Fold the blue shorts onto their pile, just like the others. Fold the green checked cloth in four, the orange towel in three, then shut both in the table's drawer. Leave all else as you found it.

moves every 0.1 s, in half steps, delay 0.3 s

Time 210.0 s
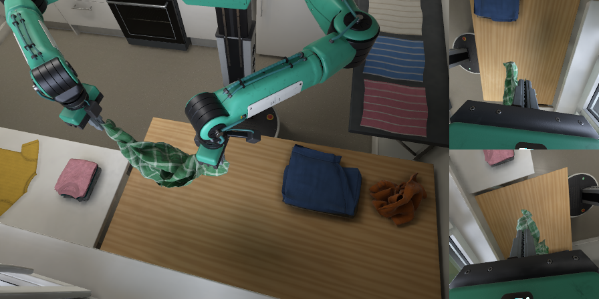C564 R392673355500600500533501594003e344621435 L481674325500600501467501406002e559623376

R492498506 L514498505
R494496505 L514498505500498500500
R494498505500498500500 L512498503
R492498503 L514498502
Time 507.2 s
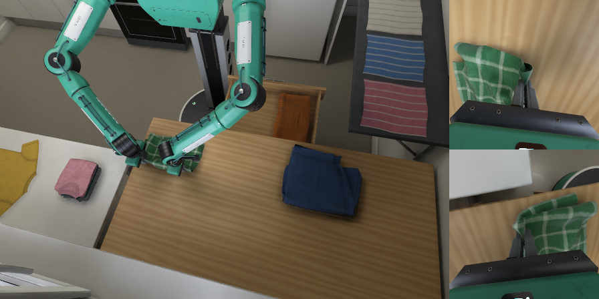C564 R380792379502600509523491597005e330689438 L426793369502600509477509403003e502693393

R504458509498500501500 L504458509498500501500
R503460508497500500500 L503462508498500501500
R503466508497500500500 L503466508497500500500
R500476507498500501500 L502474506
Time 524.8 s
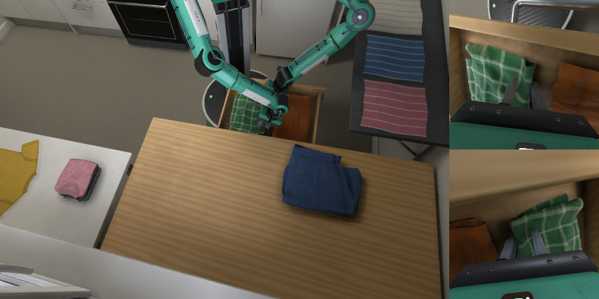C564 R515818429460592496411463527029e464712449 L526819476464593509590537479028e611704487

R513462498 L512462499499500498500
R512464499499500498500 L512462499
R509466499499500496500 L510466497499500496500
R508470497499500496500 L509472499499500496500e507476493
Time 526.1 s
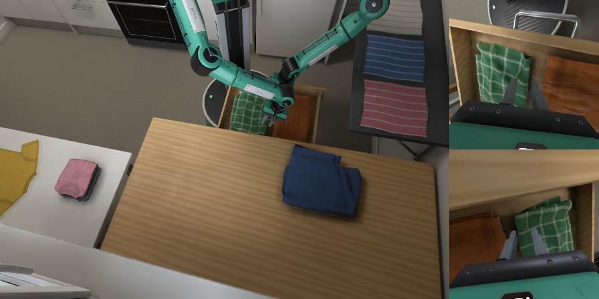C564 R521804428464593495409466526029e462703442 L532805474466594508591534478028e620693488

R492438513499500486536
R484430519500500480500e434458463
R474432526502498479500
R459444532500498480500
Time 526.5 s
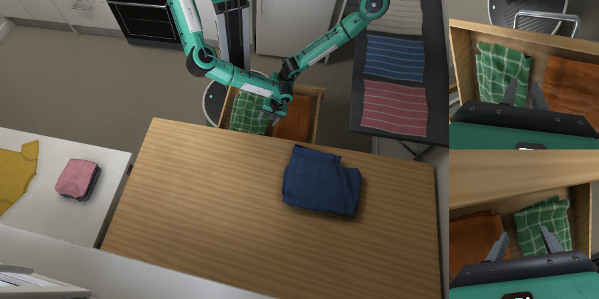C564 R521798429469595495408471526072e457699438 L532805474466594508591534478028e619694488

R445458537500500483500
R435468537502500486500
R431474537502500489500
R429478539502500489500
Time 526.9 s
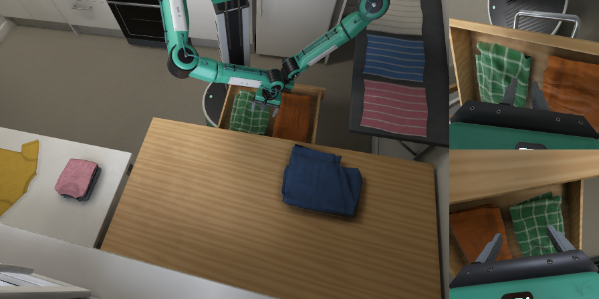C564 R516785433483598495404485525090e441691431 L532805474466594508591534478028e620694488

R429482539500498490500
R428488537500498490500
R429492539502500489500e414488515
R428496540502500489500
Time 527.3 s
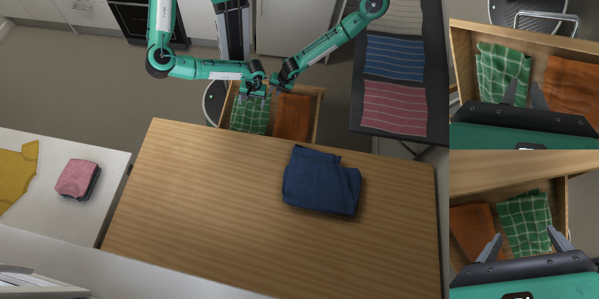C564 R502779441493600495403494524090e422688430 L532805474466594508591534478028e620694488

R428498540500500490500
R429498541500500490500
R428498540500500490500
R429498539502500489500 L500498503
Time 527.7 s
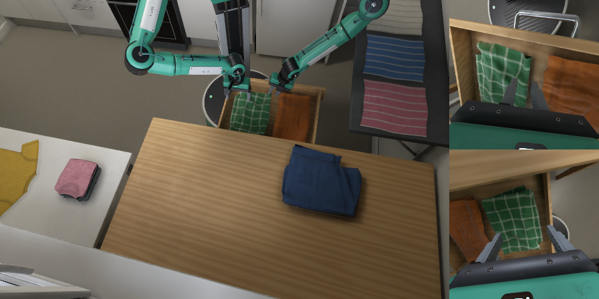C564 R487777448501600495403502524090e403686433 L532805474466594508591534478028e620694488

R429500539500500490500
R429500539501500492500
R429500539501500492500
R436498534500500493500
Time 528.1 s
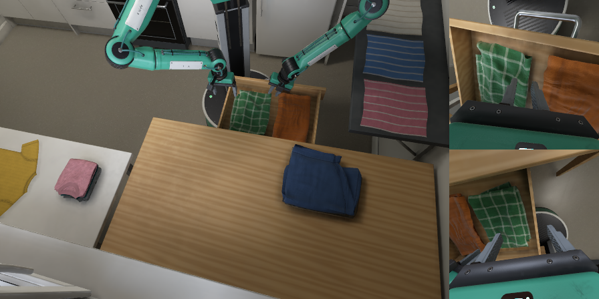C564 R472777456509600495403509524090e384685441 L532805474466594508591534478028e620694488

R445498530500500493500
R459500525
R471500518500500497500
R487498509
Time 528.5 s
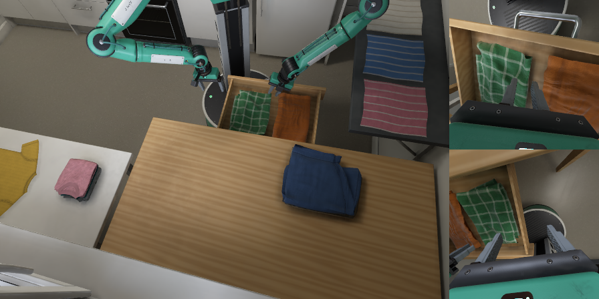C564 R457777463515599496404515524090e367682452 L532805474467594508591534478028e620694488

hold
hold
hold
hold
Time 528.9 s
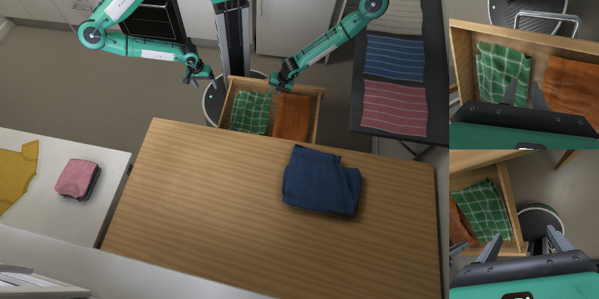C564 R451777467518598496405518524090e360680459 L532805474467594508591534478028e620694488

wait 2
R504500502
hold
R501498502
hold
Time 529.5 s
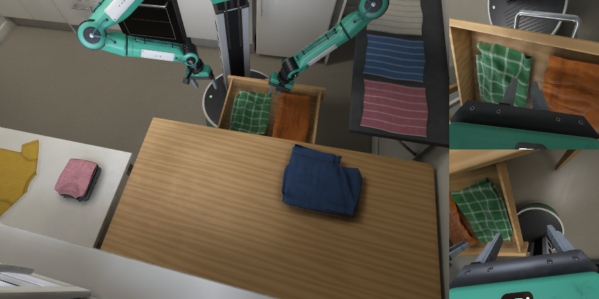C564 R451777467517598496404518524090e360680459 L532805474467594508591534478028e620694488

L501496504500504497500
L503490508498508494500
L504480512497514492500
L506474518496520488500e503494500
L505472524495524486500e501498502
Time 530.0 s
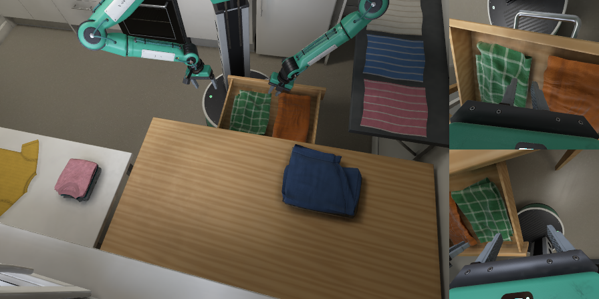C564 R451777467517598496404518524090e360680458 L532804474467594508591534477028e619693487

L507472527494528485500e496492491
L508474524494528485500
L506482525493528483500
L507488527491528484500
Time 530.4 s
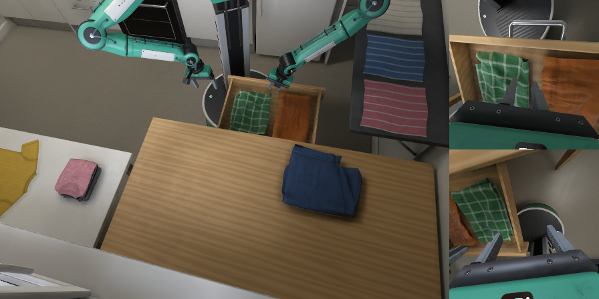C564 R451777467517598496404518524090e360680458 L533800477476597510590526465028e620692487

L507494530489530485500e490514500
L508498529489530485500e495522506
L509500530489528485500e493524507
L509500530488528487500e495526511
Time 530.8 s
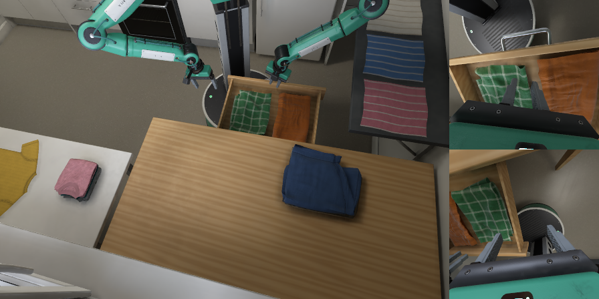C564 R451777467517598496404518524090e360680458 L534796483489599508583514446028e617690483

L509500530486528488500e497526512
L508500531486528488500e495526511
L508500531485528489500e497528517
L508500531485528489500e504534526
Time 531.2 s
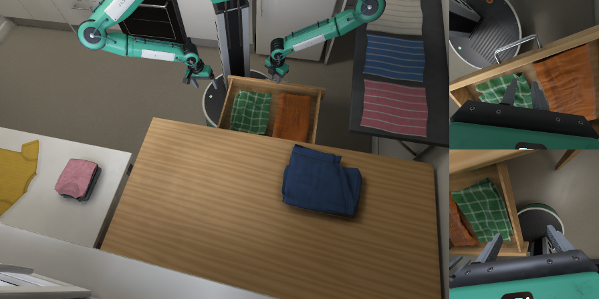C564 R451777467517598496404518524090e360680458 L536796488500600501570501429028e616695485

L511502532485528489500e507538534
L509502530484528492500e510536537
L508502529483528493500e511534539
L508502529483528493500e510532542
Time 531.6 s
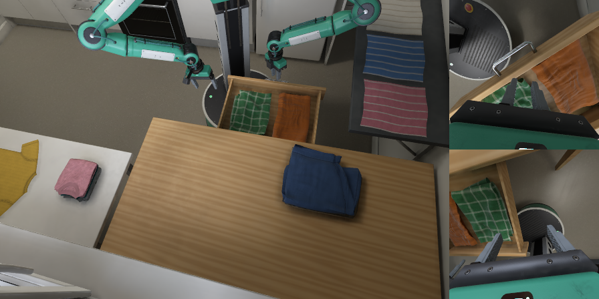C564 R451777467517598496404518524090e360680458 L537796494507599489553487416028e616701489

L508502529483528493500e512530543
L504502526481528494500e514528547
L505502524479528495500e516526550
L506504523480528497500e519520550
